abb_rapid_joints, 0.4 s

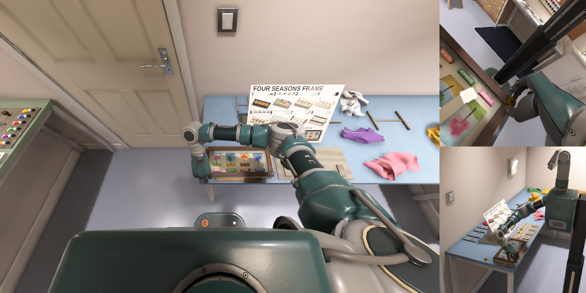R joints 57 9 -94 83 91 -95 -119, 328 61 834, 0 1 -100, -97 -26 -1, 19, tips 15 29 125, 24 63 125, 6 63 125, -10 40 66, -22 39 60. Torso joints 792. Base. Head 0 62. Camera 118 -1 1495, 47 0 -88, 0 -100 0
MoveAbsJ [57.2,9.4,-94.1,83.2,90.9,-94.7,-118.7], vmax, fine, tool0;
g_MoveTo 19.4;
Set_thumb [15.3,29.0,124.5];
Set_index [23.9,63.5,125.3];
Set_middle [6.1,63.4,125.1];
Set_ring [-9.9,40.5,65.6];
Set_little [-21.7,39.5,59.5];
Set_torso [792.4];
Set_base [0.0,0.0,0.0];
Set_head [0.0,61.9];

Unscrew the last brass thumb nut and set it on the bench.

MoveAbsJ [61.5,1.5,-103.2,82.5,85.0,-103.1,-142.1], vmax, fine, tool0;
g_MoveTo 4.4;
Set_thumb [15.3,32.0,123.8];
Set_index [23.8,63.7,125.2];
Set_middle [6.3,60.8,124.6];
Set_ring [-10.0,40.5,64.9];
Set_little [-21.6,39.5,59.6];
Set_base [0.1,0.0,0.0];
